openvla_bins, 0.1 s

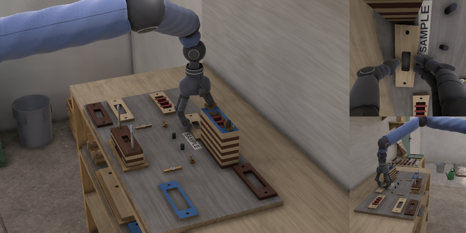R 72 13 2052, 3 88 47, -97 14 -21, 33, tips 0 -31 177, 15 25 178, -15 25 178. Base. Camera 1025, -3 -88 -47

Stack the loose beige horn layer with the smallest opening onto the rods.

128 126 127 128 128 128 32 128 128 128 128 128 128 128 128 128 128 128 128
